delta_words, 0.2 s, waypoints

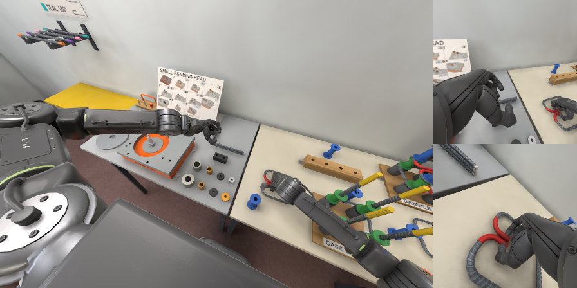R 259 645 280, -5 100 2, 36 0 93, 8, tips 15 25 90, 15 54 91, 5 37 58, -8 34 52, -17 33 47. L 9 419 373, 63 74 -22, -32 0 -95, 21, tips 13 -16 91, 14 -63 91, 5 -37 62, -8 -34 55, -18 -33 50. Base. Camera 642, 0 78 63, 100 0 0

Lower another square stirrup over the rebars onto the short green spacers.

R right 3 up 77 near 6 close 8t504527483i507473478m500501495r500501496l500501497 L right 0 open 1t501500500i500500500m500500501r500500500l500500500 B500500500
